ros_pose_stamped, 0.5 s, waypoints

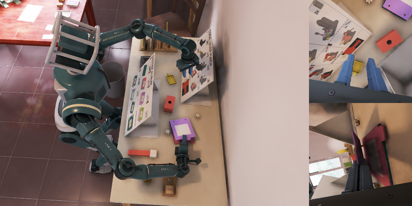R 562 -246 47, 21 95 -23, 3 -24 -97, 1. L 591 41 256, 10 1 -99, -93 -36 -10, 26. Base. Camera 335 -819 1354, 5 53 -85, 100 -7 2
right_pose: {position: {x: 0.5620, y: -0.2461, z: 0.0471}, orientation: {x: -0.782, y: 0.054, z: -0.092, w: 0.614}}
right_gripper: {position: 0.0013}
left_pose: {position: {x: 0.5910, y: 0.0413, z: 0.2559}, orientation: {x: -0.823, y: 0.566, z: -0.039, w: 0.031}}
left_gripper: {position: 0.0255}
base: {forward: 0.0000, left: 0.0000, turn_left: 0.000}

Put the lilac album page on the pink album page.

right_pose: {position: {x: 0.5621, y: -0.2461, z: 0.0435}, orientation: {x: -0.782, y: 0.054, z: -0.092, w: 0.615}}
right_gripper: {position: 0.0003}
left_pose: {position: {x: 0.5885, y: 0.0481, z: 0.2551}, orientation: {x: -0.821, y: 0.568, z: -0.038, w: 0.033}}
